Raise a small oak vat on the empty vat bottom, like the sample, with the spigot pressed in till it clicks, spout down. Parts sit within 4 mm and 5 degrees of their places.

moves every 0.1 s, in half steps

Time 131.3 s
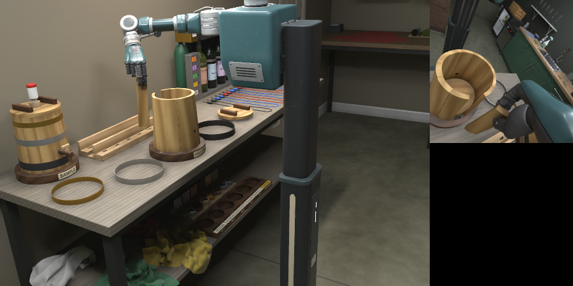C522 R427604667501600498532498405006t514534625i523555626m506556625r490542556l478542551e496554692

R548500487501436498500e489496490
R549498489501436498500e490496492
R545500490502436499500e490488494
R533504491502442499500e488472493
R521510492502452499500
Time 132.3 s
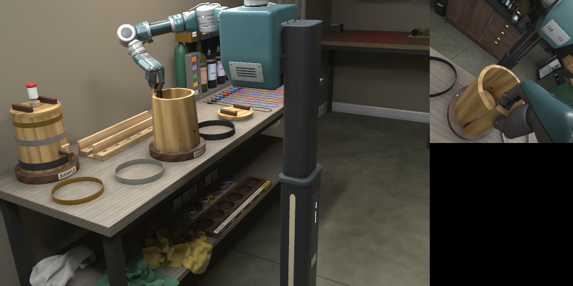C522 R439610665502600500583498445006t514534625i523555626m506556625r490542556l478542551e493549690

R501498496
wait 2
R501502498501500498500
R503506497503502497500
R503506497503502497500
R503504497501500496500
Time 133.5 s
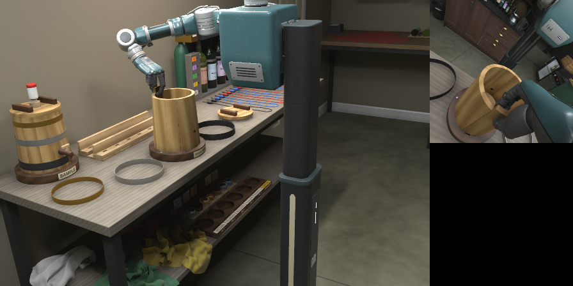C522 R440613665506600500583495444006t514534625i525554626m507556625r490543556l478542551e491552689

R503516495
R503522497
R503522497
R501514498
R501504496502500501500
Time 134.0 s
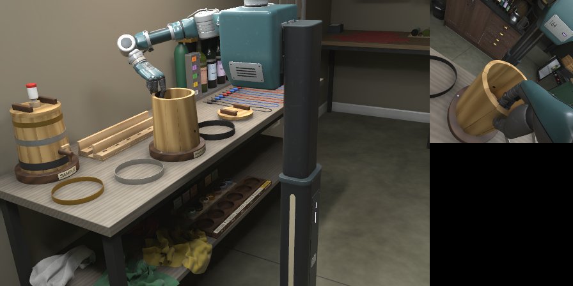C522 R440618665506600500583495444006t514534625i525554626m507556625r490543556l478542551e491554688

hold
R502502499500500500500
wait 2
R501500498t502512497i498494498m499494497
Rt501504499i499498499m500498499
Rt500499500i500501500m500501500
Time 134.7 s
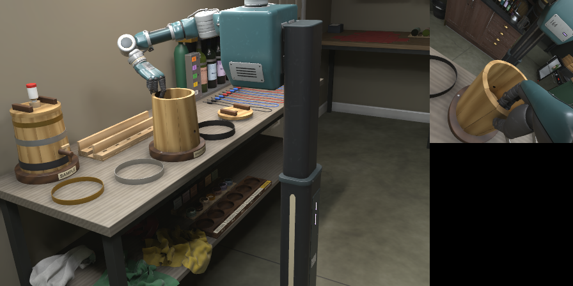C522 R440618665506600500583496444008t514533625i524555626m507557625r490543556l478542551e491554689

R501498498t500499500i500501500m500501500
R501488496t500498500i500502500m500502500
R501474496t500498500i500502500m500502500e500482500
R501458496t501495500i500507500m500505500r500499501l500499501
R501450496t501491499i500513499m500511500r500498504l500498504
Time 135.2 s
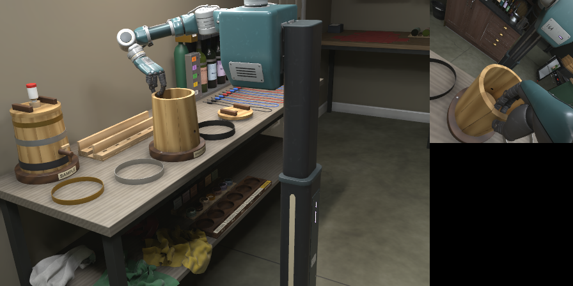C522 R440611665506600501583496444017t514528625i525560626m507561625r490542557l478541552e492551689

R501454496t501494499i499511499l500499503
R501464498r500499507l501498503
R501480498l501499504
R501492496t500501500r500500504e497472495
R501498496r500500502l500501503
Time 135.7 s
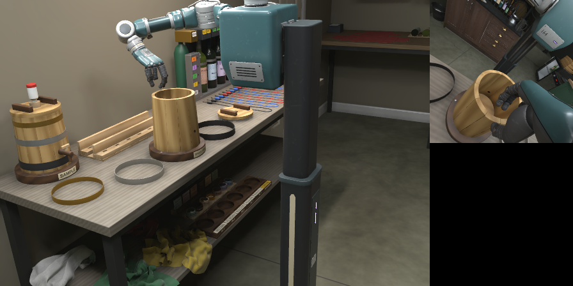C522 R440605665506600501583496444030t515524624i524569625m507569625r490540565l479539558e492546689

Rl500500502
Rr500500501
hold
Rt500496501i500505501m500502500r500500501
Rt500485502i500516502m499511502r500498512l501499504
Rt500473501i498529501m499524502r498512541l501501526
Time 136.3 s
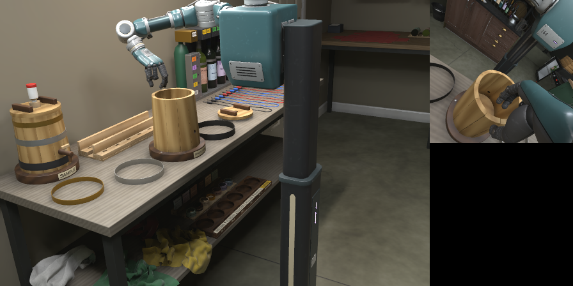C522 R440605665506600501583496444048t515515626i524580627m506576627r490538574l479538563e492545689

Rt500469498i497529498m498527501r496539554l497524546
Rt500477497m498524499r497564540l492559539
Ri499508498m498515498r500548516l492562516
Ri500503499r501525500l496537498
Rm500503499r501512498l501513495
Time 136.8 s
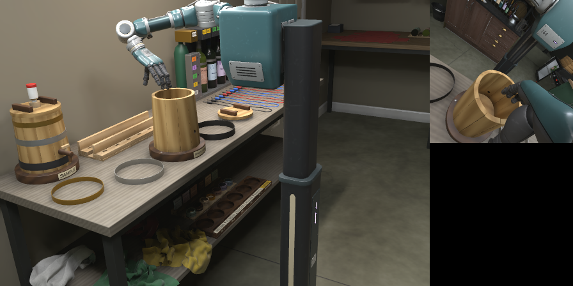C522 R440605665506600501583495444096t515488623i521605625m504606626r488599623l471599605e492545689

Rl501506497 B499500500
Rr500506499 B493497500
B482490500
B469483501
B457478501
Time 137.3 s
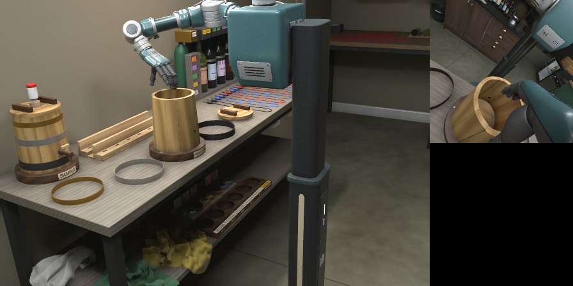C522 R450606664506600501583495444096t515487623i521606624m504606625r488607622l472604602e500544689

B450474501
B447472501
B447472501
B451475501
B459479501
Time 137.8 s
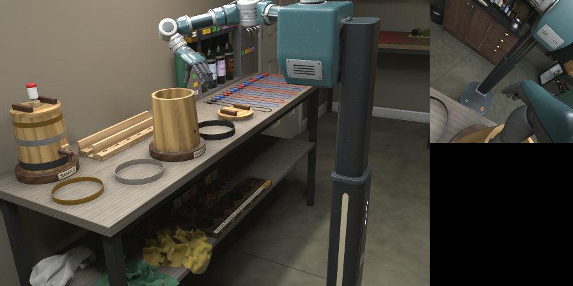C522 R482605662506600500583496445096t515487623i521606624m504606625r488607622l472604602e531545687

B469484500
B481490500
hold
hold
hold
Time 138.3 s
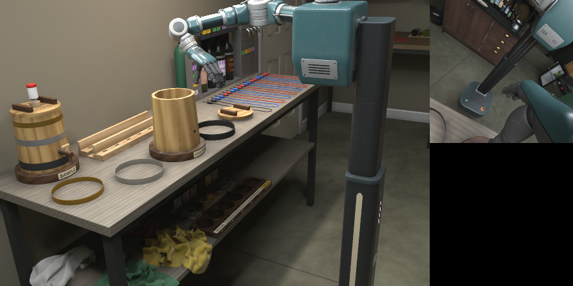C522 R488606662506600501583495445096t515487623i521606624m504606625r488607622l472604602e540545685

hold
hold
hold
hold
hold
